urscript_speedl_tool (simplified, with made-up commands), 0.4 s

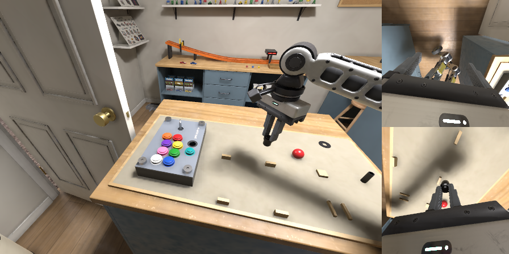R 231 295 365, 1 100 0, -42 0 91, 17. L -409 225 -10, 0 100 0, 42 0 91, 110. Base. Camera 419, 0 59 81, 100 0 0

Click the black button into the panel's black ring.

right: speedl(in_tool([0.199, 0.133, -0.001, 0.00, 0.01, 0.02]), a=5)
right: rq_move(227)
left: speedl(in_tool([0.000, 0.000, 0.000, 0.00, 0.00, 0.00]), a=5)
left: rq_move(0)
set_base([0.000, 0.000, 0.000])
